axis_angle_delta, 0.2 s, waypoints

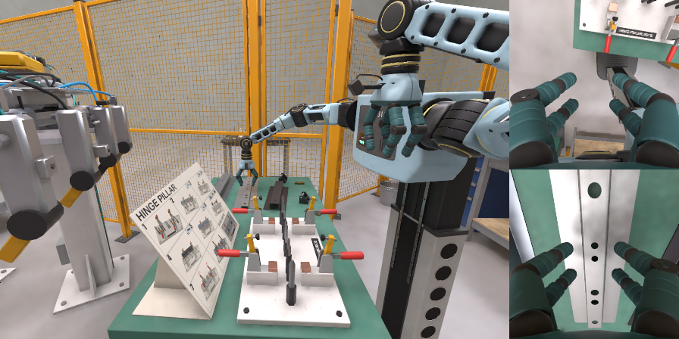R 466 -535 51, 0 0 -100, -99 15 0, 46, tips 19 -31 131, 19 31 131, -19 31 131, -19 -31 131. L 243 235 390, 0 0 -100, -4 -100 0, 40, tips 19 28 131, 19 -28 131, -19 -28 131, -19 28 131. Base. Camera 555 658 487, -10 -95 -29, -99 11 -2

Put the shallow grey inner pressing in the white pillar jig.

right position: 0.0 0.1 -0.2; rotation: 0.57 0.82 0.01 0.1; gripper: 4.9; thumb: 0.0 -0.1 0.0; index: 0.0 0.2 0.0; middle: 0.0 0.2 0.0; ring: 0.0 -0.2 0.0
left position: 0.0 0.0 0.0; rotation: 0.44 0.90 -0.02 0.1; gripper: 4.1; thumb: 0.0 0.0 0.0; index: 0.0 -0.1 0.0; middle: 0.0 -0.1 0.0; ring: 0.0 0.1 0.0
base: 0.0 0.0 0.0
